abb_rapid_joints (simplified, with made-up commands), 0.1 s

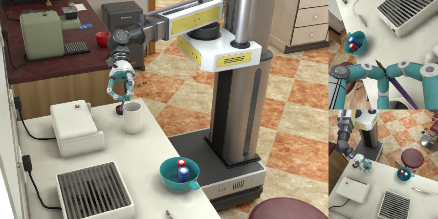R joints -23 36 36 49 -64 80, 556 395 187, 14 80 -59, 41 -59 -70, 3, tips 0 -8 132, 12 6 133, -6 4 133. Torso joints 632. Camera 883 1576 929, -32 -78 -54, -93 37 1
MoveAbsJ [-22.8,36.1,36.1,49.4,-64.1,80.5], v10, fine, tool0;
g_MoveTo 3.3;
Set_thumb [0.0,-8.0,132.5];
Set_index [12.2,6.5,132.7];
Set_middle [-6.1,3.8,132.6];
Set_torso [631.6];

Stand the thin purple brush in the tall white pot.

MoveAbsJ [-23.0,32.4,32.4,44.2,-65.9,83.0], v300, fine, tool0;
g_MoveTo 0.0;
Set_thumb [0.0,-5.0,130.9];
Set_index [7.1,4.1,129.8];
Set_middle [-1.4,0.8,129.1];
